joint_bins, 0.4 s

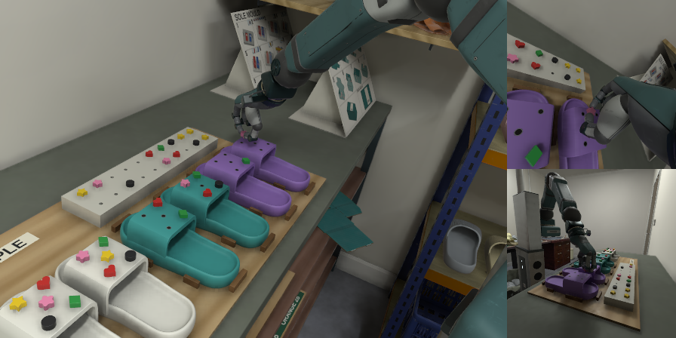R joints 108 57 74 10 -4, -153 -680 88, -5 -1 -100, -26 -97 2, 5, tips 18 32 106, 19 60 108, 6 44 65. Torso joints 705. Base. Camera 496 -75 518, -66 -57 -50, -71 68 16

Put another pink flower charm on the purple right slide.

128 133 127 124 130 4 128 128 128 128 128 128 128 128 128 128 128 128 128
